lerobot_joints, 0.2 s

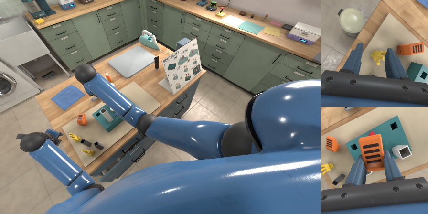R joints -36 44 79 -9 -105 -158, 614 130 1164, 34 6 -94, 17 -99 0, 37. L joints 29 5 114 0 -90 -158, 499 444 1036, 44 24 -87, 73 -66 18, 47. Torso joints 798. Base. Camera 95 -24 1710, 49 -19 -85, -36 -93 0
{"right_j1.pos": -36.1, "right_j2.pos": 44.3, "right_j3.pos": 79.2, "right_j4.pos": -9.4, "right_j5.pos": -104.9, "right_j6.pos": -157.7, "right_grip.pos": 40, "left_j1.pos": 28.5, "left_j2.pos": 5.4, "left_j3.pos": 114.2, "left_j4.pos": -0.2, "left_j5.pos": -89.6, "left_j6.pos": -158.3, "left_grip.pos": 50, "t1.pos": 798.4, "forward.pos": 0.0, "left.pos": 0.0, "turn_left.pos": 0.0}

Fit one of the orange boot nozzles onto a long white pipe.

{"right_j1.pos": -38.8, "right_j2.pos": 41.0, "right_j3.pos": 83.5, "right_j4.pos": -5.6, "right_j5.pos": -104.6, "right_j6.pos": -167.4, "right_grip.pos": 30, "left_j1.pos": 28.5, "left_j2.pos": 5.4, "left_j3.pos": 114.2, "left_j4.pos": -0.2, "left_j5.pos": -89.6, "left_j6.pos": -158.3, "left_grip.pos": 50, "t1.pos": 798.4, "forward.pos": 0.0, "left.pos": -0.1, "turn_left.pos": 0.0}
